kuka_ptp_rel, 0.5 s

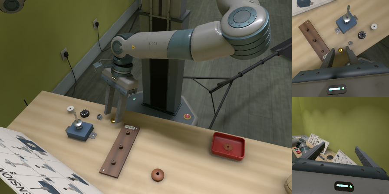R joints 50 35 4 144 -107 81 24, 520 -171 1389, 69 72 -7, 72 -69 0, 128. L joints 75 32 -109 118 45 -69 -99, 532 90 833, 31 -11 -95, -31 -95 0, 47. Torso joints 785. Camera 989 467 1463, -64 -34 -69, -45 89 -2

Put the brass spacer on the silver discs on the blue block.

L: PTP_REL {A1 -1.26, A2 -0.25, A3 -0.44, A4 -1.22, A5 -1.31, A6 0.82, A7 -0.06}
